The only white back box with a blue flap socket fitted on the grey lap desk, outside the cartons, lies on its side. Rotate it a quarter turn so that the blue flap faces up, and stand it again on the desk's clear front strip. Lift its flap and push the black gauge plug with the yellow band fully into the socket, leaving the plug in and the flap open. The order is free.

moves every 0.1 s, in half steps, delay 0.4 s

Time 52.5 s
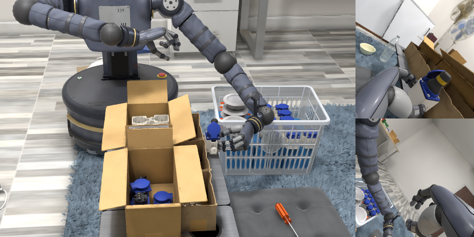C530 R493660636566575503566440545030t515524624i524569625m506569625r490540566l478539560e373629644 L536735607404524486486504599046t516483624i524422625m507422625r490457556l478458551e548704705

hold
Lt504452481i497522495m499526491
Lt501475495i498511499m499513497
Lt500501500i501500500m499500500
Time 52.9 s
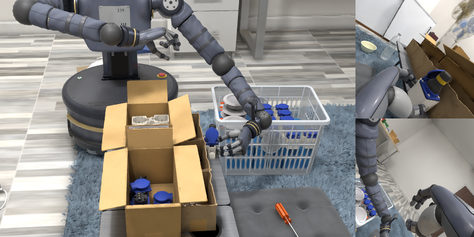C530 R493660636566575503566440545030t515524624i524569625m506569625r490540566l478539560e373629644 L536738607404524485486503599046t517483624i524422625m507422625r490457556l478458551e547705704

Lt500502500i501498500m500499500
Lt500502500i500497500m500497500
Lt500502500i500497500m500497500
Lt499509499i500492500m500492500r500501502l500501502
Lt499507500i500495500m500495500r500501504
Lt499503500i499500500m500499500r500503505l501502505
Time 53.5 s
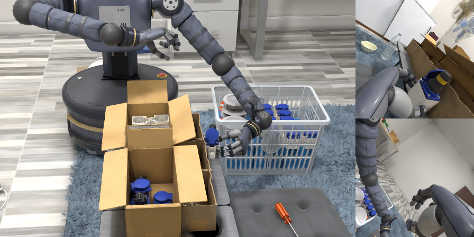C530 R493660636566575503566440545030t515524624i524569625m506569625r490540566l478539560e373629644 L536738607404524485486503599051t517486625i525420626m507420626r490457556l478458551e547705704

L510502499t499499500r500501506l500501503
L522498501t499498500
L535488507496504497500t499498500r500499503l501501503
L544476516493508493500r500500502
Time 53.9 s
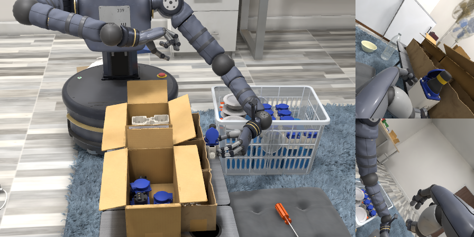C530 R493660636566575503566440545030t515524624i524569625m506569625r490540566l478539560e373629644 L536738607404524485486503599065t516493624i524413626m507414626r490458559l478459553e547705704

L537464523489514489500l501501503e532466504
L520456529486522486500r500501501
L508452529482526483500l500500501
L504452529482526482500
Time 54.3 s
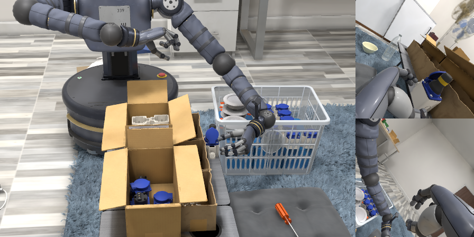C530 R493660636566575503566440545030t515524624i524569625m506569625r490540566l478539560e373629644 L541736609404525487488505599061t515491624i523416626m507415626r490459564l479461557e549702703

L503454525482524482500
L502460516480524483500
L497468508480526483500
L494474501482526482500
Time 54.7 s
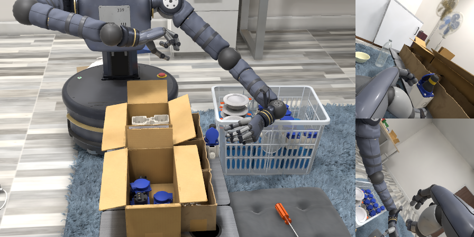C530 R493660636566575503566440545030t515524624i524569625m506569625r490540566l478539560e373629644 L545725616406535499505518598061t515491624i523416626m507415626r490460566l479461559e554695704

L491478495482526482500
L487480490482524483500
L485482488482524483500
L486484486482526482500
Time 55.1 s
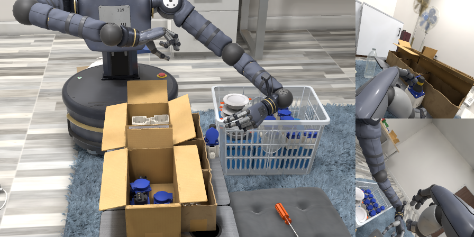C530 R493660636566575503566440545030t515524624i524569625m506569625r490540566l478539560e373629644 L545718620412547508524528593061t515491624i523416626m507415626r490460566l479461559e556692703

L486484484480526481500
L486484486480524481500
L485484488482524482500
L486484486482524482500
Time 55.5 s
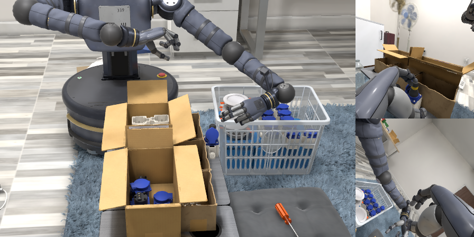C530 R493660636566575503566440545030t515524624i524569625m506569625r490540566l478539560e373629644 L543713619422560517545536582061t515491624i523416626m507415626r490460566l479461559e555687696

L486486486482526483500
L485486488482526483500
L483486488482524482500
L485488488480524481500
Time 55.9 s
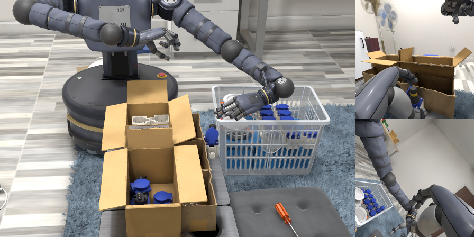C530 R493660636566575503566440545030t515524624i524569625m506569625r490540566l478539560e373629644 L540709616436574521565539565061t515491624i523416626m507415626r490460566l479461559e553683688

L485490488480526481500
L485494488482524482500
L485498490482524483500
L485500490482526483500
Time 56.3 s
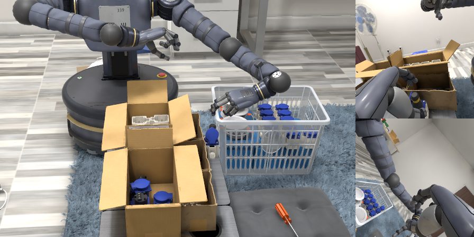C530 R493660636566575503566440545030t515524624i524569625m506569625r490540566l478539560e373629644 L537706614451584521581536546061t515491624i523416626m507415626r490460566l479461559e551678682

L485504492482526482500
L485508492480524481500e506490501
L487510492480524483500
L487510494482524483500
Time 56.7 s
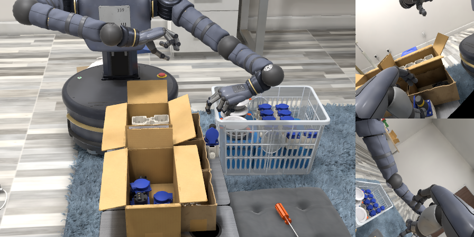C530 R493660636566575503566440545030t515524624i524569625m506569625r490540566l478539560e373629644 L535704611466593515592529524061t515491624i523416626m507415626r490460566l479461559e549675679

L485512494482524482500
L487512492482524482500
L489510494484522486500
L491508495487516488500
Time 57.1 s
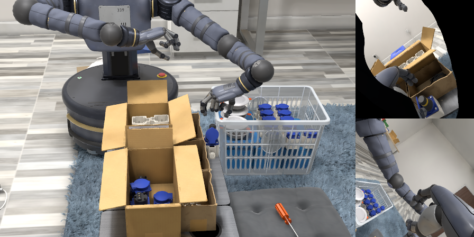C530 R493660636566575503566440545030t515524624i524569625m506569625r490540566l478539560e373629644 L532705609484599505599516499061t515491624i523416626m507415626r490460566l479461559e549674677

L496506497493510493500
L498504498
hold
hold
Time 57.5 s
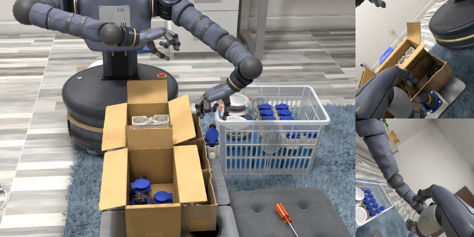C530 R493660636566575503566440545030t515524624i524569625m506569625r490540566l478539560e373629644 L529707608497600494598502481061t515491624i523416626m507415626r490460566l479461559e549674678

L500506500t500499500m500501500
L502520500t500491500i500508500m500509500
L504534501t500488500i500511500m500512500
L504538499t500489500i500511500m500513500
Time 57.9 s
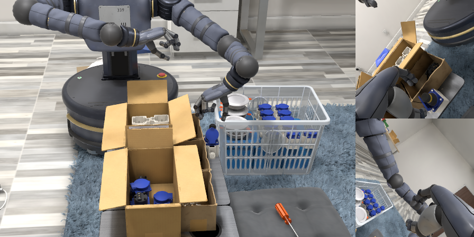C530 R493660636566575503566440545030t515524624i524569625m506569625r490540566l478539560e373629644 L529707607498600491597500478061t515491624i523416626m507415626r490460566l479461559e549674678

L502536498t500496500m500506500
L500530498t500498500i500505500m500504500
L500522498t500497500
L500514498i500503499m499503499
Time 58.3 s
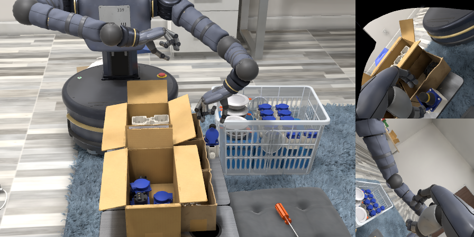C530 R493660636566575503566440545030t515524624i524569625m506569625r490540566l478539560e373629644 L530712608498600492598500478042t515482624i523424626m507425626r490460566l479461559e548676678

Lt501484496i499508498m499508497r500500498l500499498
Lt500499500i500499500m500499500r500500501l500499500
Lr500500501l500500501
Lt500499500i501500500m500501500
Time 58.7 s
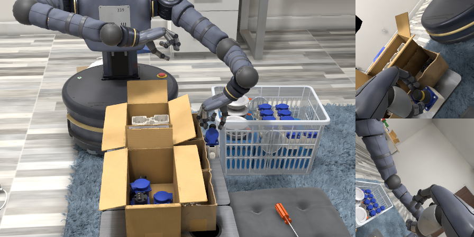C530 R493660636566575503566440545030t515524624i524569625m506569625r490540566l478539560e373629644 L530717608498600492598500478032t515478624i523431626m507431626r490460566l479461559e548678679

Lt502481495i499510498m500510497r500499498l500500498
Lt503468487i498517495m499517493r500500497l501500497
Lt499502501i500499501m500499501r500500501l500500501
Lt500489497i499506498m500505498r499500500l500500501
